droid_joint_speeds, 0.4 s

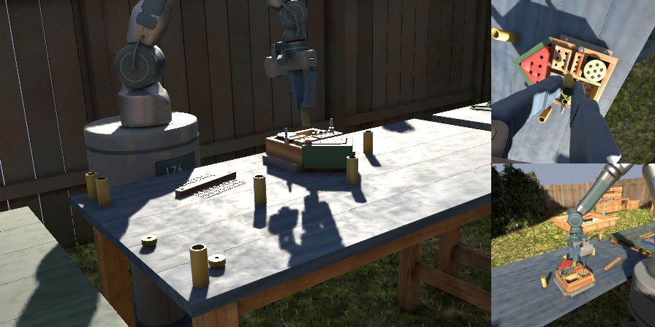R joints -37 19 120 -11 38 -32, 419 260 922, 13 -4 -99, -97 21 -14, 19. Torso joints 126. Base. Camera 1368 -916 1191, -68 68 -28, 71 70 -5

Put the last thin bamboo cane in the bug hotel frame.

[-0.05, 0.11, 0.03, -0.04, -0.15, 0.10, 1.00, 0.000, 0.000, 0.000, 0.000]
